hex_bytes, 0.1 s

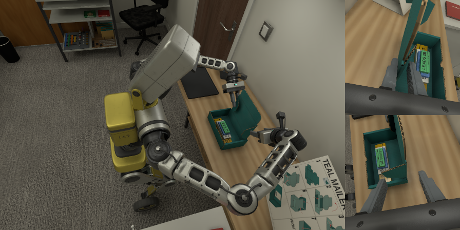R 453 715 443, -7 77 63, 97 -8 21, 59. L 410 777 654, 22 57 -79, -96 0 -27, 18. Base. Camera 919, 6 81 59, 100 -7 0

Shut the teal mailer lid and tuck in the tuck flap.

8908687827C97207D9778800800800800800800D70800800800
